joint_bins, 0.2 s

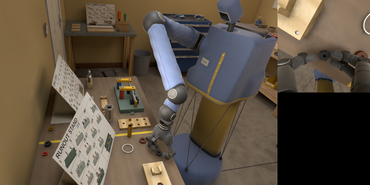R joints 113 -8 -125 85 -54 26 -95, 752 220 17, 0 -1 -100, 14 -99 1, 39, tips 0 -31 158, 15 30 160, -15 30 160. Torso joints 597. Base. Camera 1328 717 845, -53 -66 -53, -81 58 8

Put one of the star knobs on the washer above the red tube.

126 127 127 127 129 126 128 64 128 128 128 128 128 128 128 128 128 128 128 128 128
